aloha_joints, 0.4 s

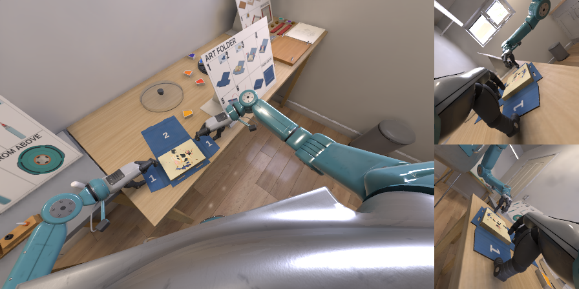R joints 41 23 -36 75 100 -76 -82, 462 -62 24, -6 48 -88, -13 87 48, 41, tips 14 7 114, 15 82 114, 6 44 74. L joints -9 35 -6 121 79 -46 -54, 379 159 24, 27 -40 -87, -47 74 -48, 42, tips 14 -6 114, 15 -82 114, 6 -44 75. Torso joints 287. Base. Camera 141 -19 526, 49 -14 -86, -27 -96 0
[-0.155, 0.615, -0.100, 2.111, 1.384, -0.800, -0.948, 0.44, 0.014, -0.006, 0.114, 0.015, -0.082, 0.114, 0.006, -0.044, 0.075, 0.709, 0.408, -0.625, 1.311, 1.754, -1.324, -1.429, 0.43, 0.014, 0.007, 0.114, 0.015, 0.082, 0.114, 0.006, 0.044, 0.074, 0.287, 0.000, 0.000, 0.000]

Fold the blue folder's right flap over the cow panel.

[-0.138, 0.614, -0.104, 2.149, 1.357, -0.806, -0.887, 0.29, 0.016, -0.013, 0.113, 0.015, -0.083, 0.114, 0.006, -0.044, 0.074, 0.710, 0.408, -0.622, 1.359, 1.757, -1.318, -1.381, 0.29, 0.016, 0.014, 0.113, 0.015, 0.083, 0.115, 0.006, 0.044, 0.075, 0.287, 0.000, 0.000, 0.000]
